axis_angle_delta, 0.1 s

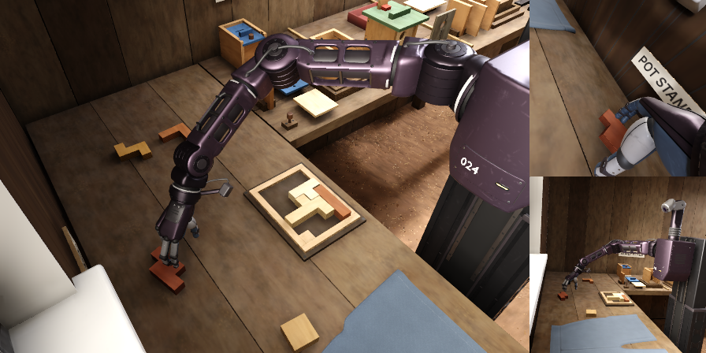R 566 -332 66, -1 1 -100, 90 44 -1, 69, tips 12 -2 105, 20 80 105, 5 80 105, -8 34 55, -18 33 50. Base. Camera 707 179 795, -40 -57 -72, -81 58 -1

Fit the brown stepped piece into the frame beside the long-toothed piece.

position: 3.8 -0.8 -0.9; rotation: -0.06 -0.08 -0.99 8.7; gripper: 7.0; thumb: 0.0 0.0 0.0; index: 0.0 0.0 0.0; middle: 0.0 0.1 0.1; little: 0.1 0.0 -0.1
base: 0.0 0.0 0.0
